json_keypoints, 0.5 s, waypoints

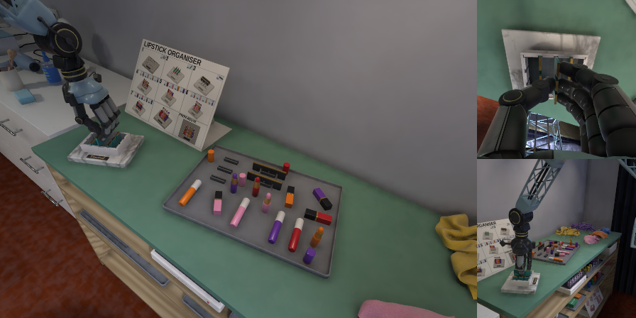R 654 253 84, 6 -12 -99, 37 -92 14, 0, tips 0 -12 176, 30 11 178, 0 10 178, -30 10 178. Camera 224 -422 581, 70 30 -65, 45 -89 8
{"arm": {"points": [646.9, 268.0, 202.6, 650.1, 262.5, 82.3, 657.4, 244.1, 85.1], "thumb": [0.0, -12.2, 176.0], "index": [30.3, 10.9, 178.0], "middle": [0.0, 10.5, 178.2], "ring": [-30.3, 9.9, 178.1]}}

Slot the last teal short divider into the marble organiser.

{"arm": {"points": [646.4, 267.9, 193.3, 649.7, 262.4, 73.1, 657.1, 244.0, 75.8], "thumb": [0.0, -2.2, 171.8], "index": [30.3, 4.9, 175.0], "middle": [0.0, 5.4, 176.4], "ring": [-30.3, 4.6, 176.2]}}
